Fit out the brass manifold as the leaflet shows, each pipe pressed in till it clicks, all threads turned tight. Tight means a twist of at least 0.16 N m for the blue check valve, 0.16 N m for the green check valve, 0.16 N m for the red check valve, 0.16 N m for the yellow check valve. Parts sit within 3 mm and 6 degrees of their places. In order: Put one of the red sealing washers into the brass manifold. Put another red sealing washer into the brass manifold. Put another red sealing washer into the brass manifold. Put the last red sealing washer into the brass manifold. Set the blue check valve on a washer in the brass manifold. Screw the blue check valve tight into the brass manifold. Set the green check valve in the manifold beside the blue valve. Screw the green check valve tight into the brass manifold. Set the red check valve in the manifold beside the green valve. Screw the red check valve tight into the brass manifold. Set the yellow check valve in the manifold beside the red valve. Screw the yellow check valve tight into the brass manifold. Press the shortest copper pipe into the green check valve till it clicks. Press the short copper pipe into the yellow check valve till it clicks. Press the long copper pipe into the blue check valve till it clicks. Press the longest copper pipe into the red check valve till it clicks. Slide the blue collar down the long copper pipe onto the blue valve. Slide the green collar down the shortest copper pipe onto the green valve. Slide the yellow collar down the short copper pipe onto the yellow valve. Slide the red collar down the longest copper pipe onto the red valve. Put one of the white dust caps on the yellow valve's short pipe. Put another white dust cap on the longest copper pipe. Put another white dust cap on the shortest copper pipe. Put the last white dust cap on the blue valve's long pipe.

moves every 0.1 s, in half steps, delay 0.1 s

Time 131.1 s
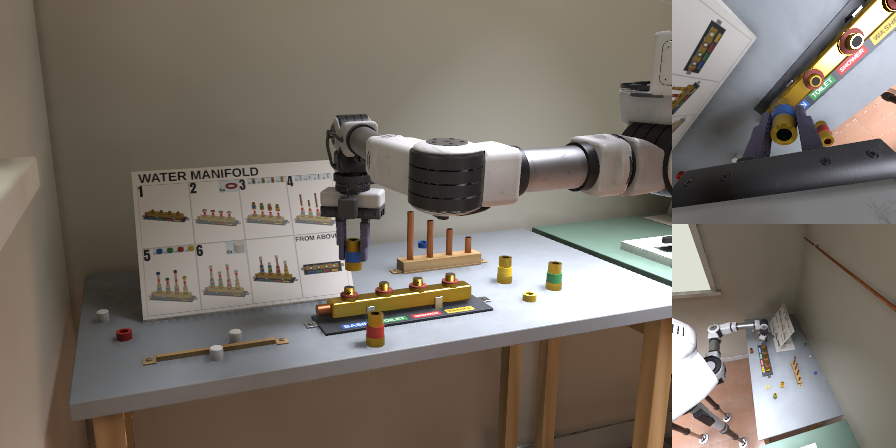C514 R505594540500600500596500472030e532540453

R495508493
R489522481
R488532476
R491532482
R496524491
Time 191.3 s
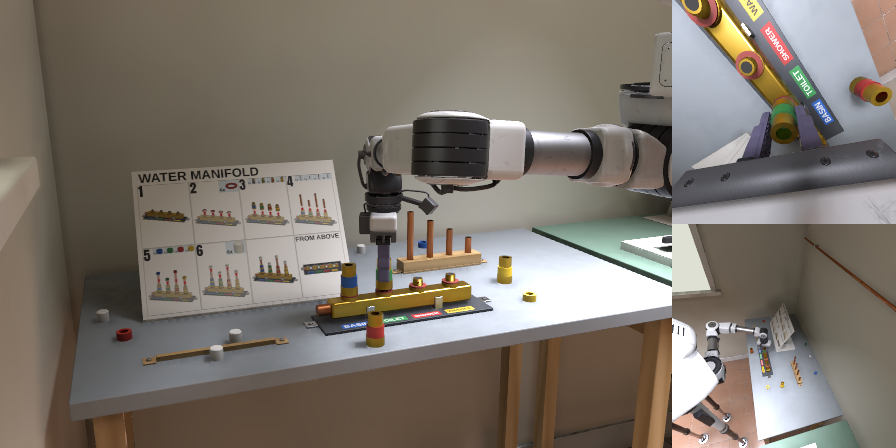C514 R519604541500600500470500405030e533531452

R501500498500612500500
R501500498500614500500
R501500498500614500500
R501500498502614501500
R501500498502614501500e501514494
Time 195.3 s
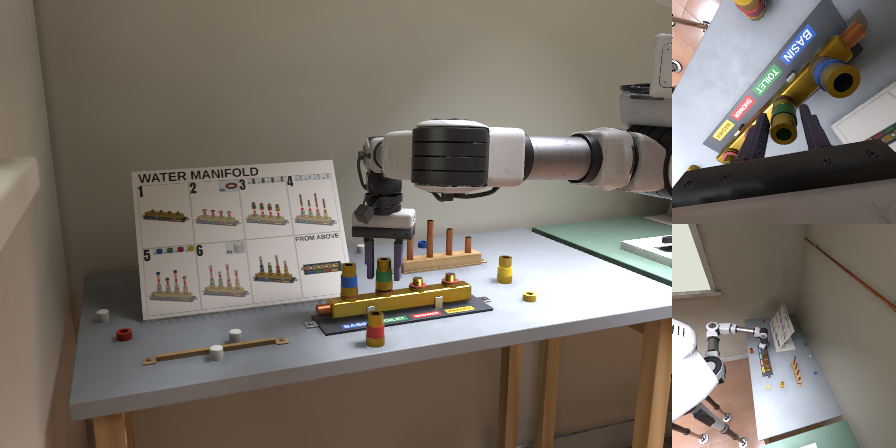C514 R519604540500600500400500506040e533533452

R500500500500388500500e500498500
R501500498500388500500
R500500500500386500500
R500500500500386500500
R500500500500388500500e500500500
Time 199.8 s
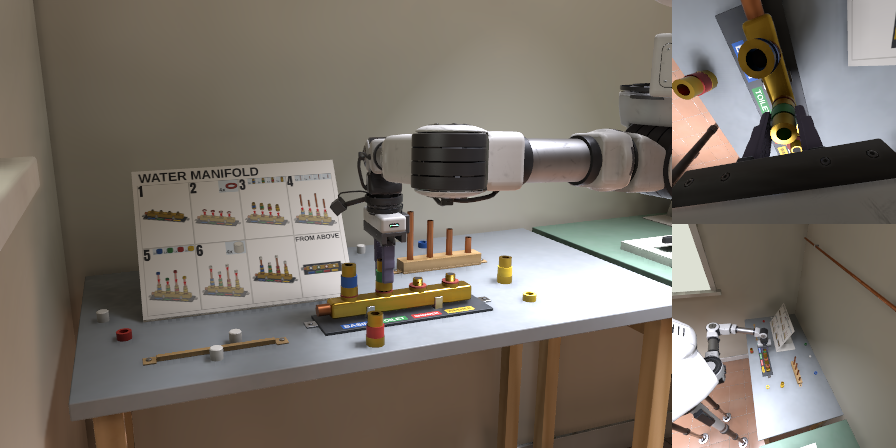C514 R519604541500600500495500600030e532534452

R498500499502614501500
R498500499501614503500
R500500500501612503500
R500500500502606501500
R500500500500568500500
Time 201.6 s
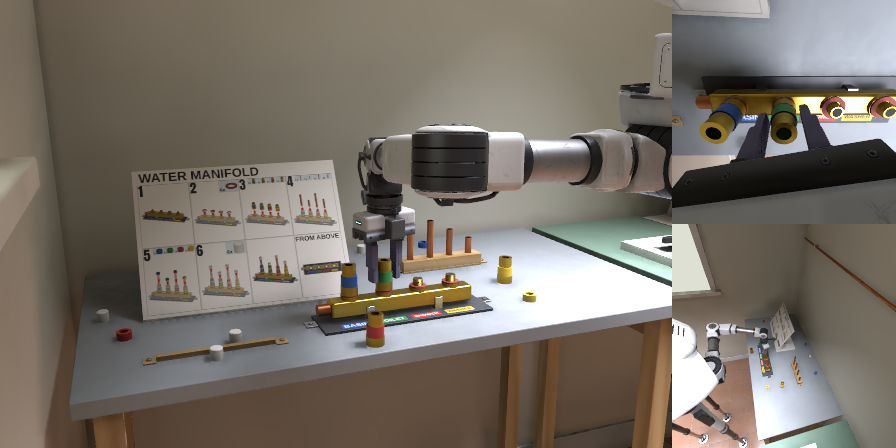C514 R519604540500600500576500565040e532535452

R500500500500388500500
R500500500500386500500e500500500
R500500500500386500500
R500500500500386500500
R500500500500388500500
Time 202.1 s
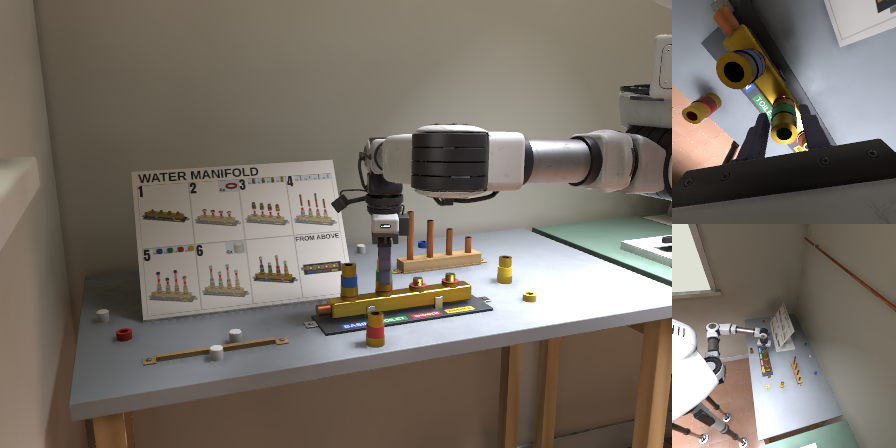C514 R519604540500600500483500599040e533534452

R500500500501388498500e500500500
R500500500501386498500
R500500500500386500500
R500500500500388500500e500502500
R500500500500388500500
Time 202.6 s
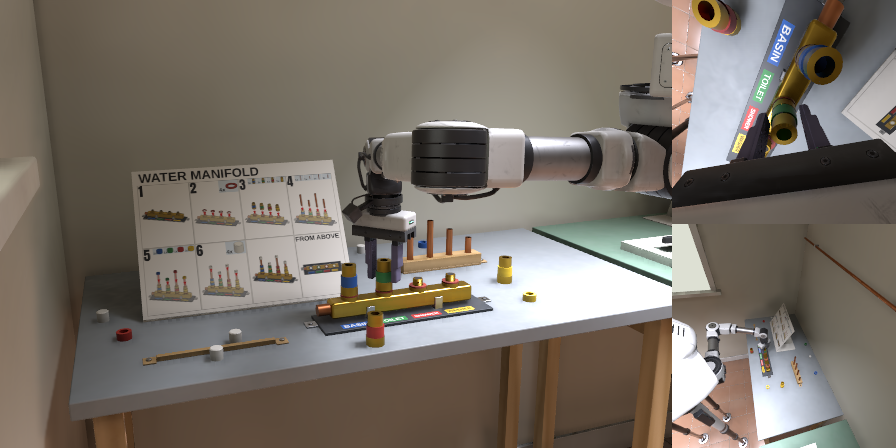C514 R519604540500600500407500536040e532533452

R501500498500386500500
R500500500500386500500
R500500500500386500500
R500500500500388500500
R500500500500388500500e500498500
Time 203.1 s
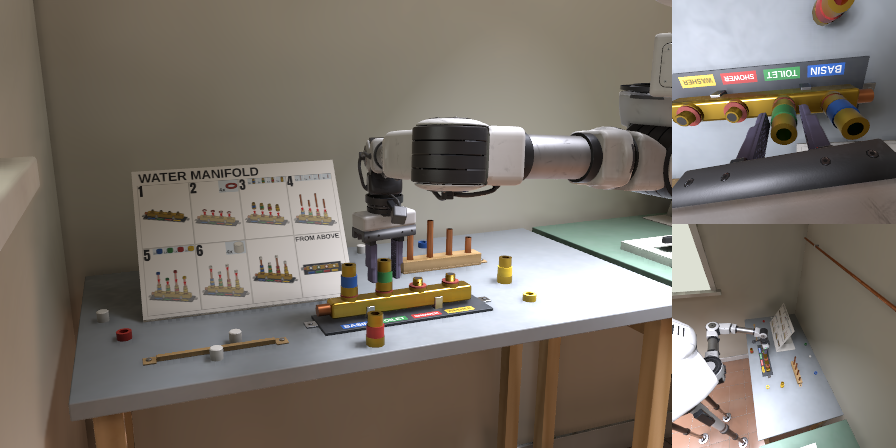C514 R519604540500600500422500438040e533532452

R500500500500386500500
R500500500500386500500
R500500500500388500500
R500500500500388500500e500500500
R500500500500386500500
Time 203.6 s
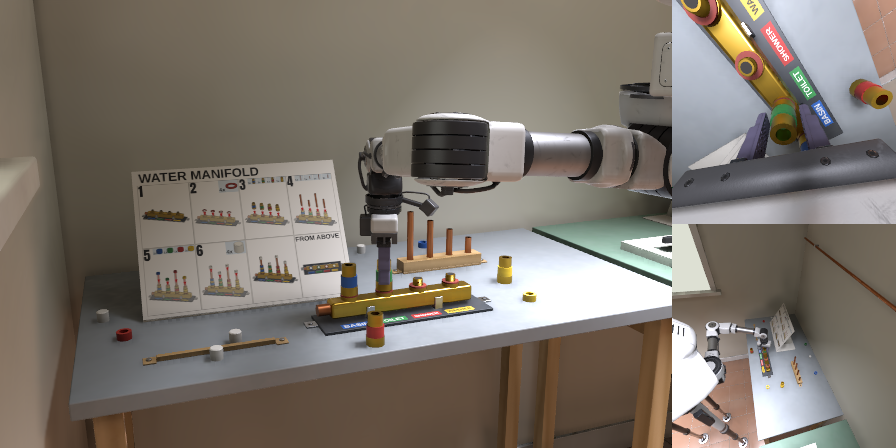C514 R519604540500600500513500401040e533531452

R500500500500386500500
R500498500500388500500
R500500500500394500500
R500500500500432500500
hold
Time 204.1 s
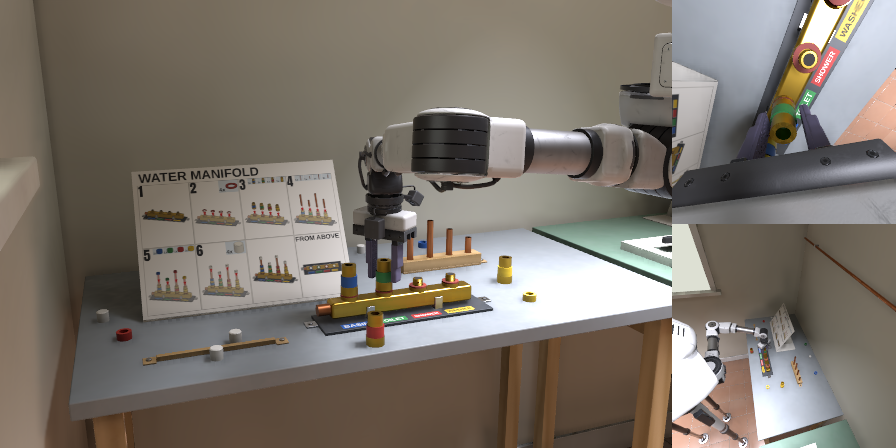C514 R519604540500600500590500456040e533529452

R500500500500496500500
hold
hold
R500500500500502500460
hold
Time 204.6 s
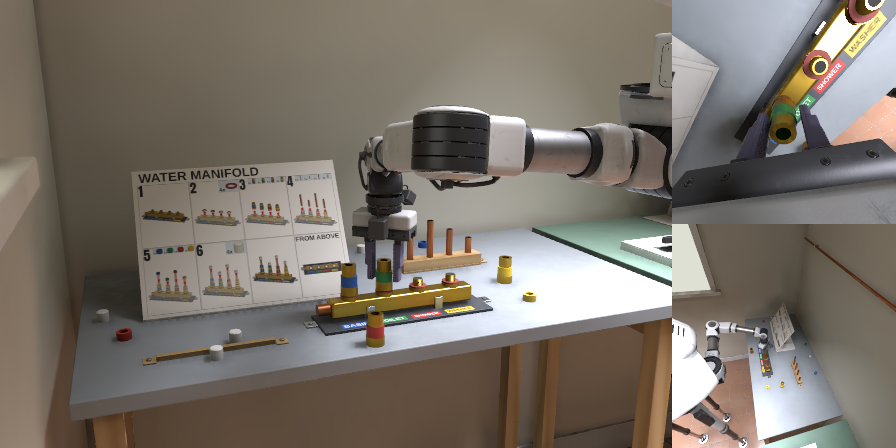C514 R519604540500600500592500460040e533529452

hold
hold
hold
hold
R500500500500506500500
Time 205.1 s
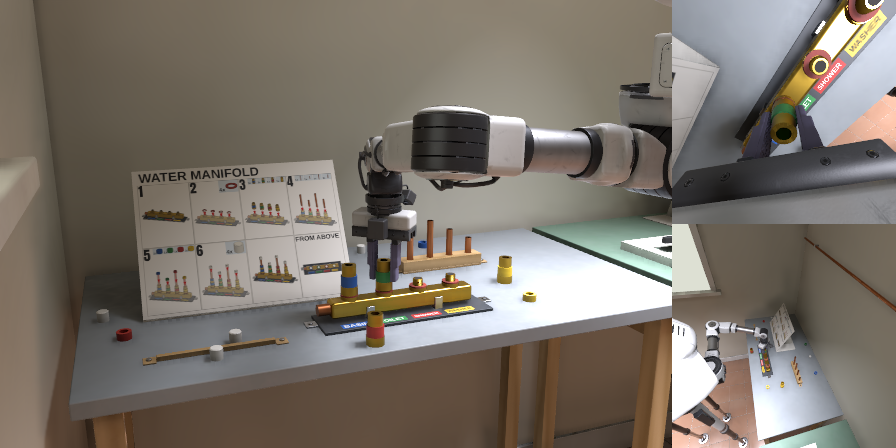C514 R519604540500600500591500459030e533529452

R500500500500542500500
R500500500500582500500
R500500500500602500500
R500500500500604500500e499516497
R500500500500606500500
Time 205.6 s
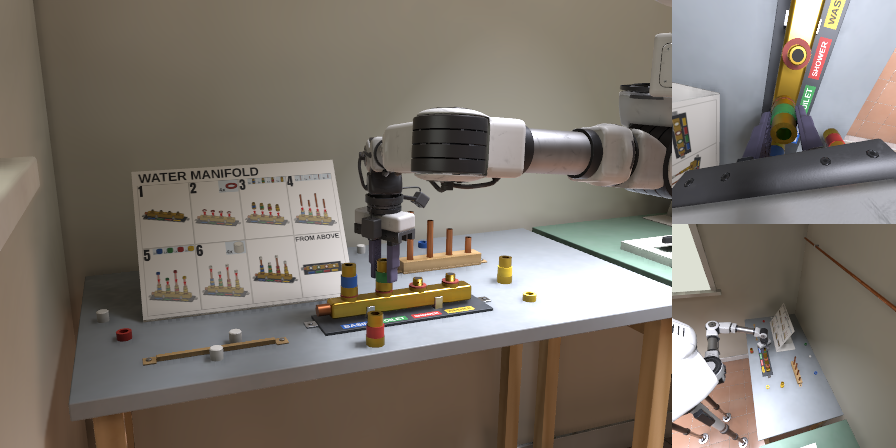C514 R519604540500600500554500416030e533531452

R500500500500606500500
R501500498500606500500
R501500498500606500500
R501500498500606500500
R501500498500606500500
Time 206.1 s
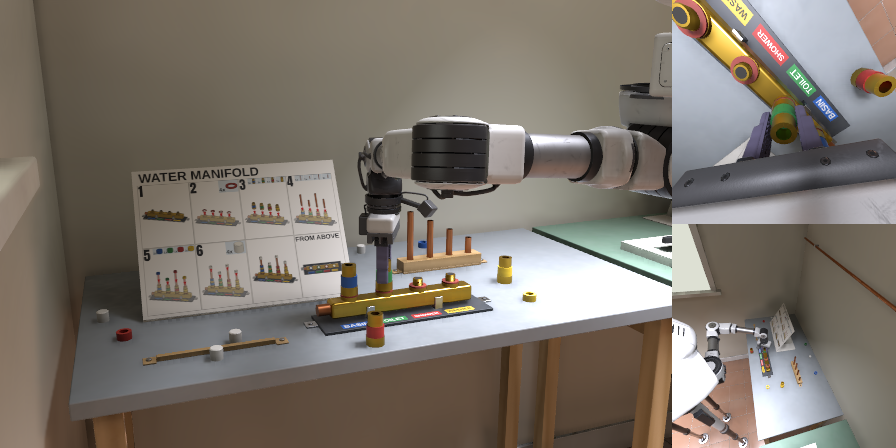C514 R519604541500600500461500408030e533532452

R501500498500606500500
R501500498500606500500
R501500498500606500500
R501500498500606500500
R501500498502606501500
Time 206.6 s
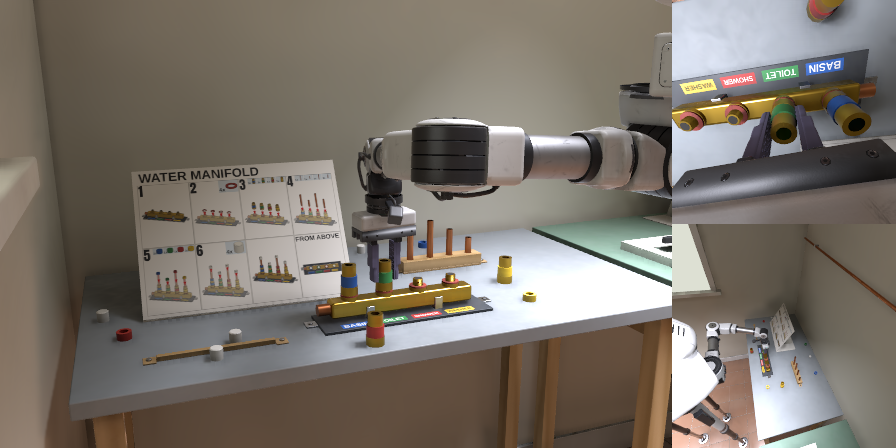C514 R519604541500600500404500471030e532533452

R501500498502606501500
R501500498500606500500
R501500498499604502500e499510502
R501500498499604502500
R501500498500606500500
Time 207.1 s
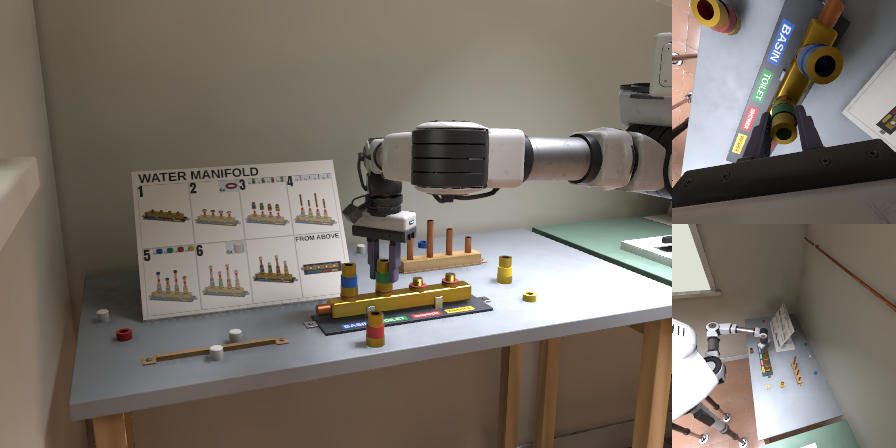C514 R519605541500600500421500562030e532534452

R501500498500608500500
R501500498500608500500
R503500499500608500500
R503500499501602503500
R501500498499566502500
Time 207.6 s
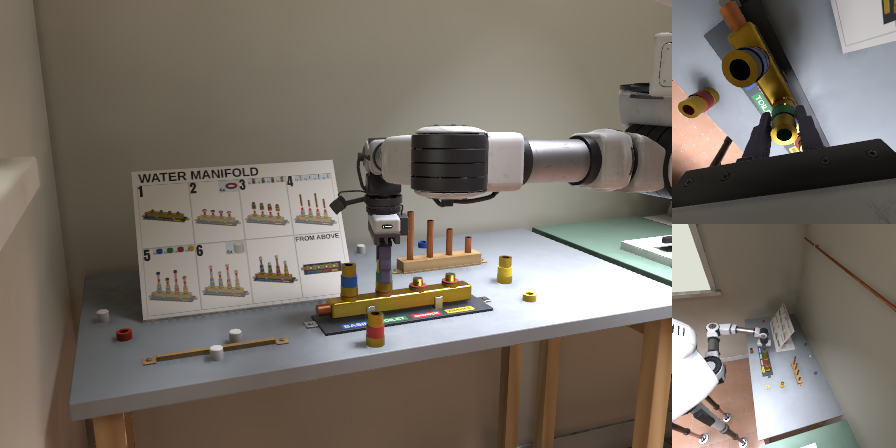C514 R519605541500600500514500599031e533535452

hold
R501500498500506500500
hold
R501500498500502500520
hold
